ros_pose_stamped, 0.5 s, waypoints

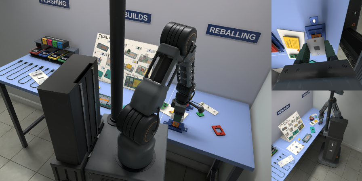R 232 331 80, -1 0 -100, -16 -99 1, 46. Base. Camera 114 -490 790, -12 81 -58, 98 19 6
pose: {position: {x: 0.2322, y: 0.3314, z: 0.0796}, orientation: {x: 0.997, y: -0.080, z: -0.005, w: 0.003}}
gripper: {position: 0.0457}
base: {forward: 0.0000, left: 0.0000, turn_left: 0.000}

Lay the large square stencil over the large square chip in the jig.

pose: {position: {x: 0.2356, y: 0.3240, z: 0.0636}, orientation: {x: 0.996, y: -0.093, z: -0.001, w: 0.002}}
gripper: {position: 0.0430}
base: {forward: 0.0007, left: 0.0000, turn_left: -0.001}
